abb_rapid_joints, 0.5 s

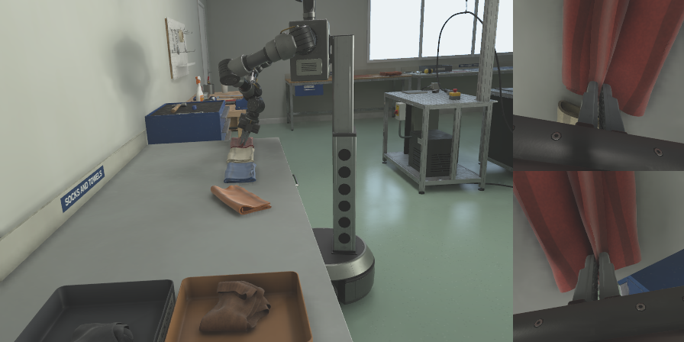R joints 75 22 -123 110 -47 -48 67, 450 -150 852, 38 7 -92, 91 18 38, 5. L joints 73 -6 -123 100 -76 -41 124, 410 44 853, 37 8 -92, -91 -18 -38, 4. Torso joints 869. Base. Camera -92 2215 1321, 19 -94 -27, -98 -18 -5
T_ROB_R: MoveAbsJ [74.5,21.8,-123.4,109.7,-47.3,-47.5,67.4], vmax, fine, tool0;
T_ROB_R: g_MoveTo 4.5;
T_ROB_L: MoveAbsJ [72.9,-6.0,-123.2,100.2,-75.7,-41.3,124.3], vmax, fine, tool0;
T_ROB_L: g_MoveTo 4.3;
Set_torso [868.6];
Set_base [0.0,0.0,0.0];

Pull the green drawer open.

T_ROB_R: MoveAbsJ [77.4,20.2,-120.5,104.5,-54.0,-30.4,68.5], vmax, fine, tool0;
T_ROB_R: g_MoveTo 50.1;
T_ROB_L: MoveAbsJ [74.8,0.0,-118.1,98.6,-68.8,-29.7,111.2], vmax, fine, tool0;
T_ROB_L: g_MoveTo 52.1;
